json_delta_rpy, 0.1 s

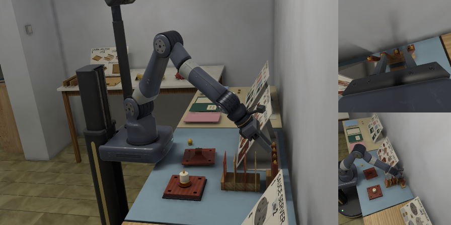R 648 -189 192, 63 4 -77, 7 -100 0, 46. Base. Camera 695 -1394 777, -31 89 -34, 95 30 -10

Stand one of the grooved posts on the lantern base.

{"arm": {"position": {"x": 5.7, "y": -0.7, "z": -5.6}, "grip": 0.32}}
